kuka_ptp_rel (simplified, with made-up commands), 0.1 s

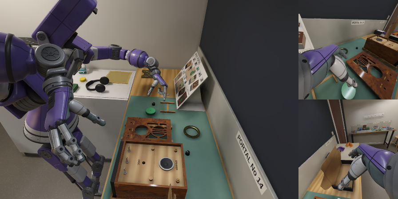R joints 42 140 -5 141 -95 78 -26, 325 -405 1324, 65 -12 -75, -14 -99 4, 96, tips 15 -12 123, 21 106 124, 4 106 125, -13 107 122. L joints 71 64 -63 95 115 -49 0, 475 186 1045, -27 -57 -78, -91 42 0, 61, tips 15 5 124, 15 -98 125, 6 -44 74, -10 -40 66. Torso joints 511. Base. Camera 474 -675 1641, -4 81 -58, 100 6 2

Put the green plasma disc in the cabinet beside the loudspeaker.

L: PTP_REL {A1 -1.98, A2 -0.36, A3 0.96, A4 -3.76, A5 2.49, A6 -2.21, A7 -5.84}
L: GRIP(61.4)
